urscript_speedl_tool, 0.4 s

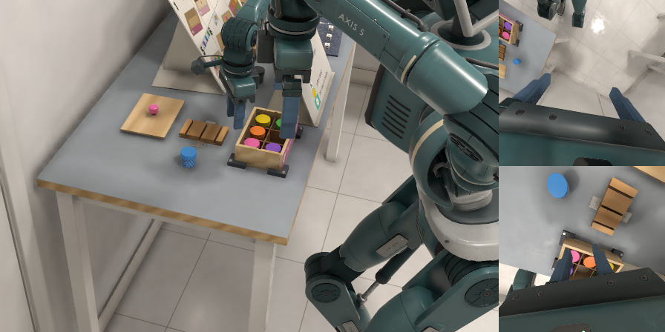R 17 925 1275, -1 100 0, -32 0 95, 38. L 81 583 839, 0 100 0, 5 0 -100, 110. Base. Camera 1024, 3 64 77, 100 -5 0

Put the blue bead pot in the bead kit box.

speedl(in_tool([0.212, -0.034, 0.016, 0.00, 0.01, 0.17]), a=5) # right
rq_move(140) # right
speedl(in_tool([0.000, 0.000, 0.000, 0.00, 0.00, 0.00]), a=5) # left
rq_move(0) # left
set_base([0.000, 0.000, 0.000])
